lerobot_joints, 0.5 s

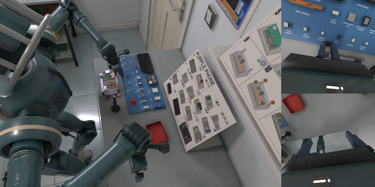R joints -13 124 21 119 -58 78 -144, 358 -320 281, 0 0 -100, 0 -100 0, 110. L joints 75 69 -104 120 -126 60 -118, 410 290 20, 30 0 -95, -1 -100 0, 16. Torso joints 393. Base. Camera 302 -531 1004, 16 55 -82, 97 -22 4
{"right_j1.pos": -13.2, "right_j2.pos": 124.4, "right_j3.pos": 21.0, "right_j4.pos": 119.1, "right_j5.pos": -58.1, "right_j6.pos": 78.3, "right_j7.pos": -143.8, "right_grip.pos": 100, "left_j1.pos": 75.1, "left_j2.pos": 68.7, "left_j3.pos": -103.7, "left_j4.pos": 120.3, "left_j5.pos": -126.0, "left_j6.pos": 60.3, "left_j7.pos": -117.6, "left_grip.pos": 15, "t1.pos": 393.0, "forward.pos": 0.0, "left.pos": 0.0, "turn_left.pos": 0.0}

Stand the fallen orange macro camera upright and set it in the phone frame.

{"right_j1.pos": -13.3, "right_j2.pos": 124.4, "right_j3.pos": 21.0, "right_j4.pos": 119.1, "right_j5.pos": -58.1, "right_j6.pos": 78.2, "right_j7.pos": -143.9, "right_grip.pos": 100, "left_j1.pos": 78.4, "left_j2.pos": 65.3, "left_j3.pos": -102.3, "left_j4.pos": 114.9, "left_j5.pos": -112.3, "left_j6.pos": 66.4, "left_j7.pos": -125.2, "left_grip.pos": 15, "t1.pos": 393.0, "forward.pos": 0.1, "left.pos": 0.0, "turn_left.pos": 0.0}
